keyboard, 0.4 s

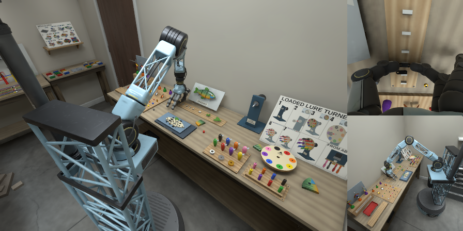R 27 755 1225, 0 100 0, -70 0 -71, 24, tips 0 -26 158, 30 124 158, 0 22 160, -30 123 158. Base. Camera 773, -3 59 81, 100 4 0

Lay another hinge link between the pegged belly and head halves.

> x15 thumb 0 1 -1 index 0 -7 5 ring 0 -7 5
